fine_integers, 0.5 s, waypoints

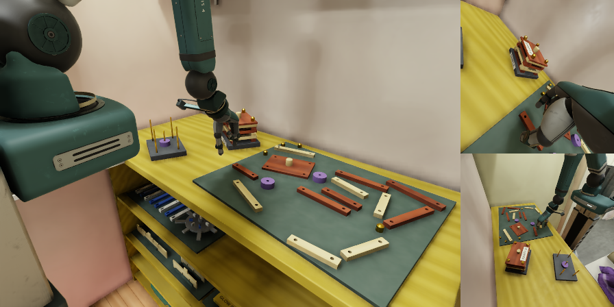R 494 0 96, 0 -4 -100, 100 2 0, 36, tips 15 12 124, 15 82 125, 6 44 74. Base. Camera -106 -461 424, 72 55 -42, 60 -80 -1
49384,36,9575,21808,22212,-356,3645,1527,1150,12435,1541,8217,12519,622,4373,7397,0,0,0

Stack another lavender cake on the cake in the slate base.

48955,-14196,5709,23847,19458,-1243,3688,1538,1114,12436,1544,8239,12520,623,4308,7424,-15,0,4
